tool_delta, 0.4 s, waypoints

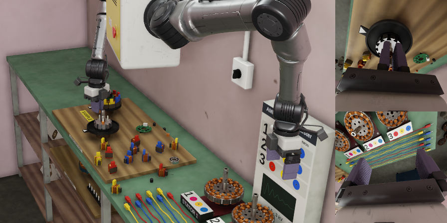R 337 758 1324, 0 100 0, 24 0 -97, 94. L -255 960 2096, 0 100 0, 67 0 74, 10. Base. Camera 1893, 1 42 91, 100 -4 0

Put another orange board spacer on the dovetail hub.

R500500500 L499501505500500500491
